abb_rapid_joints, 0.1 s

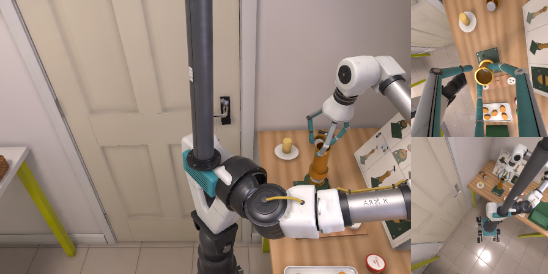R joints 114 48 -83 114 -62 94 -26, 376 -78 236, -3 21 -98, 12 -97 -21, 45, tips 0 -26 199, 27 14 200, -26 16 200. Torso joints 325. Base. Camera -338 -556 985, 40 65 -65, 81 -58 -7
MoveAbsJ [113.9,47.7,-82.8,114.3,-62.2,93.5,-26.1], vmax, fine, tool0;
g_MoveTo 45.1;
Set_thumb [0.0,-26.3,199.2];
Set_index [26.7,13.8,200.2];
Set_middle [-26.0,15.9,200.2];
Set_torso [325.5];
Set_base [0.0,0.0,0.0];

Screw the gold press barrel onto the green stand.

MoveAbsJ [114.1,47.5,-82.8,114.1,-62.1,93.7,-26.0], vmax, fine, tool0;
g_MoveTo 29.7;
Set_thumb [0.0,-26.9,200.0];
Set_index [-7.7,6.8,189.2];
Set_middle [6.5,7.9,189.7];
Set_base [0.0,-0.1,0.0];
